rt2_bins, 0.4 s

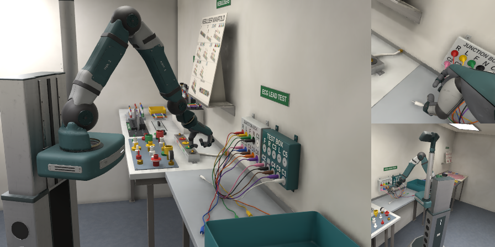R 384 378 136, -13 24 -96, 90 44 -1, 11, tips 17 29 107, 18 66 108, 7 43 74. Base. Camera 652 -1091 575, -21 95 -22, 98 22 0

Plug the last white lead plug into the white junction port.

0 134 131 61 123 123 136 225 128 128 128 128 128 128 128 128 128 128 128 128
